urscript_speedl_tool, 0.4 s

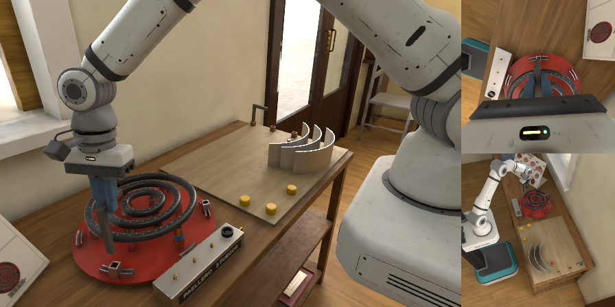R -238 346 453, -1 99 -10, -99 0 16, 12. Base. Camera 535, 0 46 89, 100 0 0

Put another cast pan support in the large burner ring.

speedl(in_tool([-0.006, 0.000, 0.051, 0.01, 0.00, 0.00]), a=5)
rq_move(255)
set_base([0.000, 0.000, 0.000])
